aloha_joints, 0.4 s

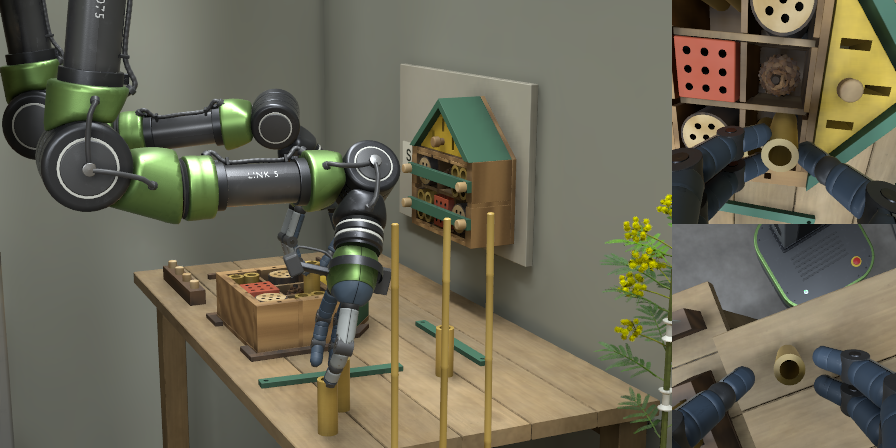R joints 14 -16 106 -37 -107 -90, 270 -325 91, -21 13 -97, 43 90 2, 42, tips 0 -30 146, 12 29 147, -12 29 147. L joints -33 -1 98 -15 -63 -155, 455 7 120, -6 1 -100, 98 -18 -6, 16, tips 0 16 145, 12 -17 147, -12 -17 147. Torso joints 828. Base. Camera -424 -1413 555, 53 82 -22, 84 -55 -1
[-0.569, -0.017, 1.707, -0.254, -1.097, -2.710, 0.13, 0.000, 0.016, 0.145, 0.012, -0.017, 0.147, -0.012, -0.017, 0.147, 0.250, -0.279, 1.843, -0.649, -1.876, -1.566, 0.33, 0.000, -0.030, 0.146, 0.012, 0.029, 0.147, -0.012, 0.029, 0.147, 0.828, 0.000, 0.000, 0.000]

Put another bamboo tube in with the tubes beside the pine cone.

[-0.563, -0.014, 1.638, -0.261, -1.028, -2.696, 0.01, 0.000, 0.008, 0.142, 0.012, -0.011, 0.144, -0.012, -0.009, 0.144, 0.251, -0.279, 1.843, -0.649, -1.876, -1.566, 0.33, 0.000, -0.030, 0.146, 0.012, 0.029, 0.147, -0.012, 0.029, 0.147, 0.828, 0.000, 0.000, 0.000]
